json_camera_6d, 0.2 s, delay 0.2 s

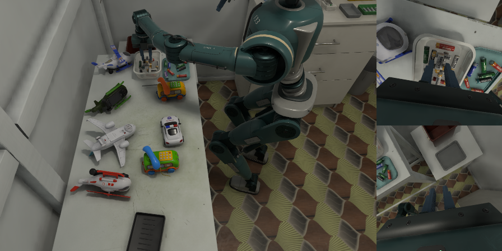R 160 -610 1354, -43 49 76, 23 -76 61, 18. L -205 -335 1292, -1 62 79, 100 -4 4, 26. Base. Camera 1614, 0 -62 -79
{"right": {"position": [0.160, -0.610, 1.354], "rotation": [-0.876, -0.433, -0.213, 0.227, -0.760, 0.609], "gripper": 0.018}, "left": {"position": [-0.205, -0.335, 1.292], "rotation": [-0.061, -0.785, 0.617, 0.998, -0.043, 0.043], "gripper": 0.026}, "base": [0.000, 0.000, 0.000]}

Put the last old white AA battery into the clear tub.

{"right": {"position": [0.160, -0.610, 1.353], "rotation": [-0.876, -0.433, -0.213, 0.227, -0.760, 0.609], "gripper": 0.019}, "left": {"position": [-0.167, -0.361, 1.237], "rotation": [-0.059, -0.789, 0.611, 0.998, -0.041, 0.043], "gripper": 0.055}, "base": [0.000, 0.000, 0.000]}
